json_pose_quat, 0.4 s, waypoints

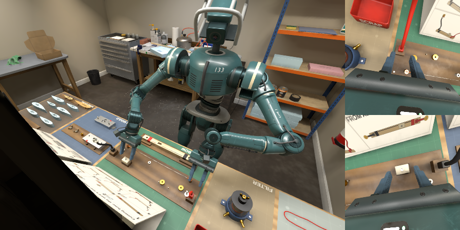R 530 -228 66, 48 0 -88, 1 -100 0, 58. L 495 147 103, 57 -1 -82, 0 -100 1, 38. Base. Camera 857 238 740, -68 -40 -62, -52 86 1
{"right": {"position": [0.530, -0.228, 0.066], "rotation": [0.001, 0.969, 0.003, 0.245], "gripper": 0.058}, "left": {"position": [0.495, 0.147, 0.103], "rotation": [0.005, 0.954, 0.001, 0.300], "gripper": 0.038}, "base": [0.000, 0.000, 0.000]}

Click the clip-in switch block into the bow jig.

{"right": {"position": [0.542, -0.227, 0.038], "rotation": [0.001, 0.969, 0.001, 0.247]}, "left": {"position": [0.495, 0.147, 0.104]}}
